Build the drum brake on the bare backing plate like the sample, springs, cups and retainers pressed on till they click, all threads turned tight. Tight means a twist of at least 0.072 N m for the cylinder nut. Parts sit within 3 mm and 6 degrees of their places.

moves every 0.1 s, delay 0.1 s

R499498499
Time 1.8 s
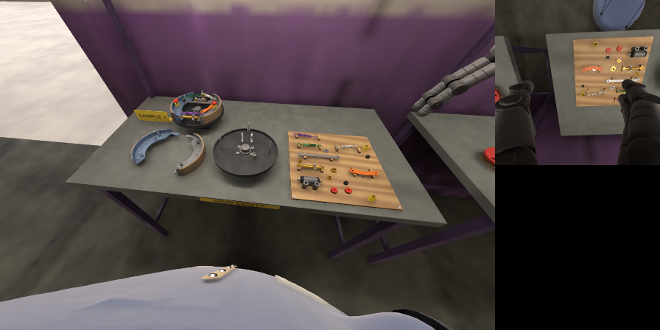C550 R632552342499600500403499522152t500408677i515590678m485590678e652445235 E513551

B499502503
R498499499 B498507510
B496514521
B494521532
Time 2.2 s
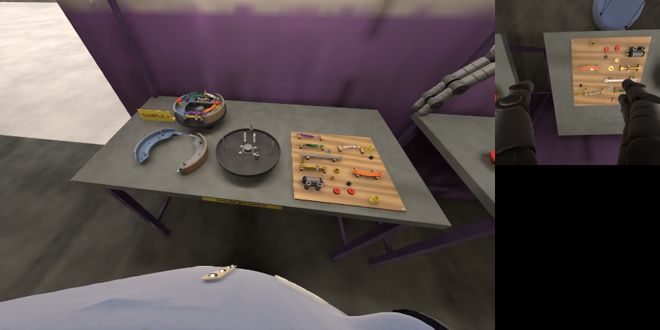C550 R631553342499600500403499522152t500408677i515590678m485590678e652445234 E513551

B491528542
B489534550
B487539559
B485543566
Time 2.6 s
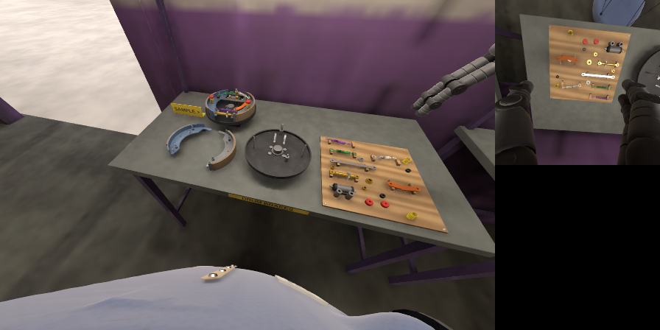C550 R631553342499600500403499522152t500408677i515590678m485590678e651445235 E513551

R499498499 B483547572
B482550576
B482553580
B481553581
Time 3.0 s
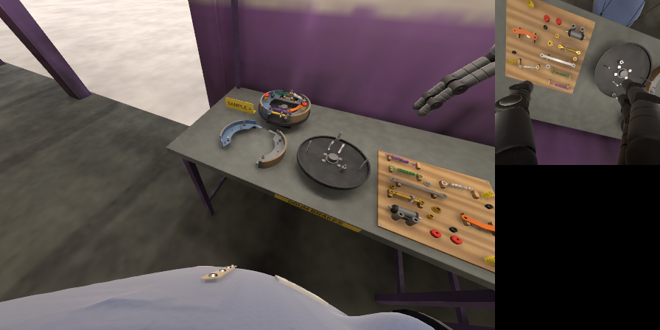C550 R631552342499600499403499522152t500408677i515590678m485590678e655445230 E513551

B481553581
B481552579
B482550576
B484547572
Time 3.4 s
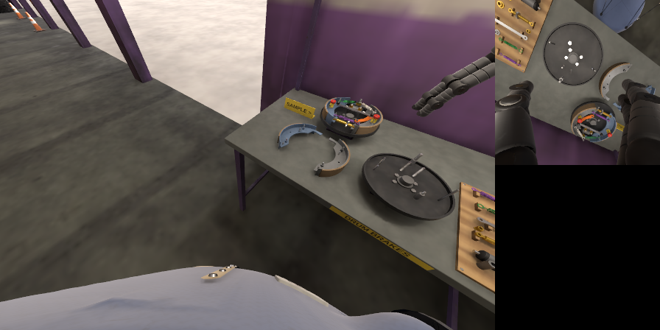C550 R632552342499600499403500522152t500408677i515590678m485590678e652445234 E513551

B486544566
B487539558
B488533550
B491527542
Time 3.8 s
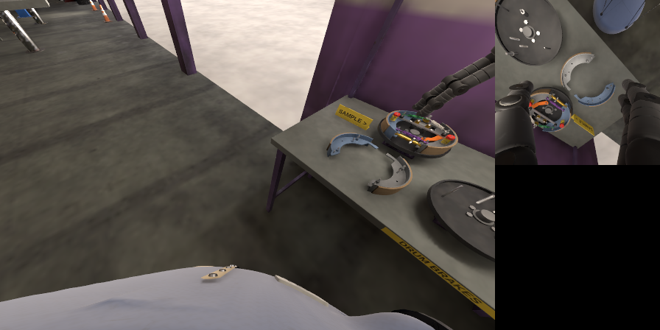C550 R632552342500600499403500522152t500408677i515590678m485590678e653445234 E513551

B493521532
B496514521
B498507511
hold
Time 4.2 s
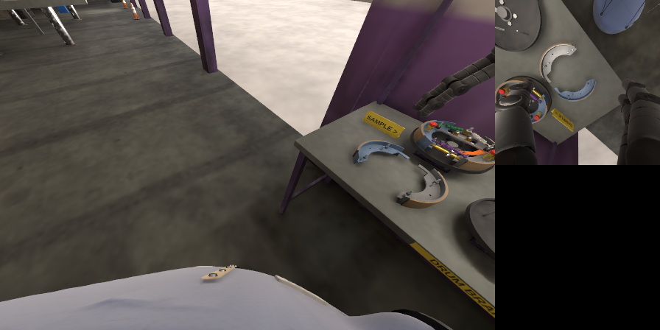C550 R632552342500600499403500522152t500408677i515590678m485590678e654445234 E513551

hold
hold
hold
hold
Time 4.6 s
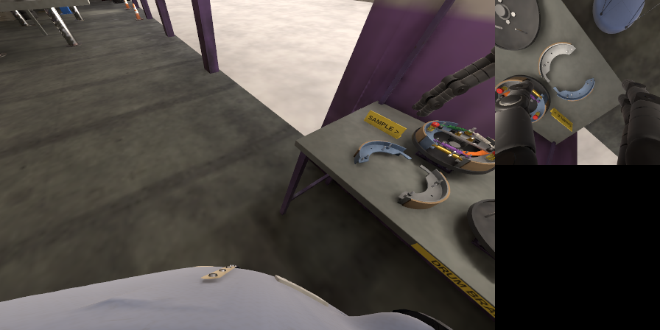C550 R632552342499600500403499522152t500408677i515590678m485590678e652445235 E513551

E491498
R499499499 E471492
E442484
E410475
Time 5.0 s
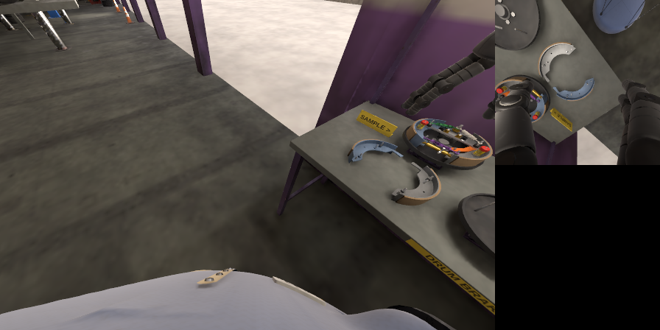C549 R624553350499600500401499516152t500408677i515590678m485590678e652446244 E509550

E382468
E359462
E344458
E338456
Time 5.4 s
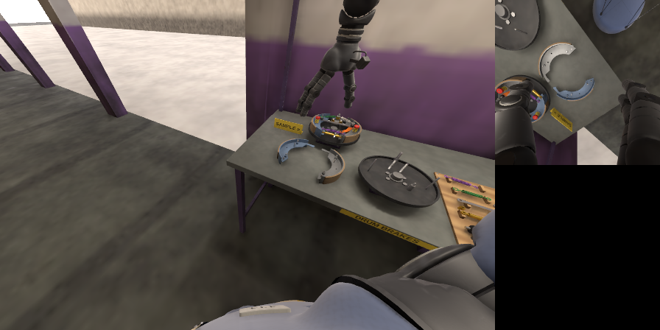C541 R552555394500600499406499466152t500408677i515590678m485590678e627448315 E480542

E341457
E353460
E373466
E400473
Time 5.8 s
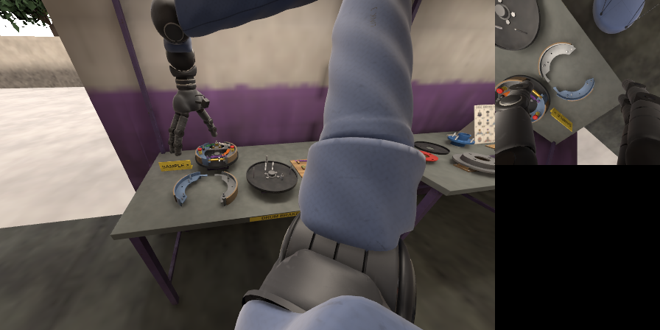C531 R439559389500600499448499415152t500408677i515590678m485590678e547452374 E442531

E432482
hold
hold
hold
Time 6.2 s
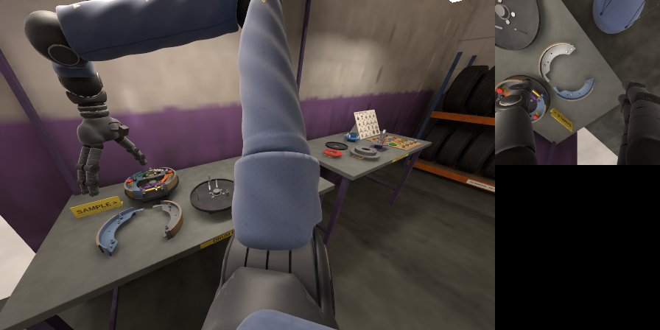C526 R395561364500600499474499403152t500408677i515590678m485590678e503453381 E425527

hold
hold
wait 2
R509499505
R517500512
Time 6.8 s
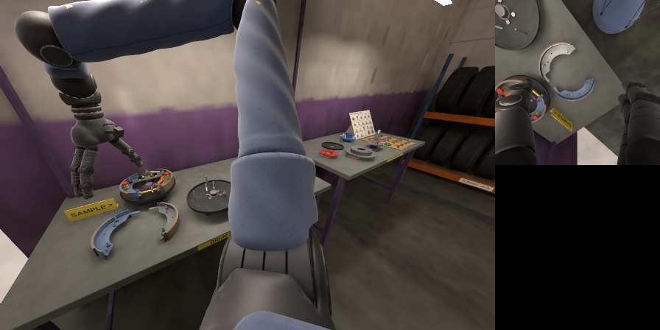C526 R394561363500600499476499403152t500408677i515590678m485590678e502454381 E424527

R526501518500498500500
R532502523500497500500
R540503529501497500500
R545504534501496499500
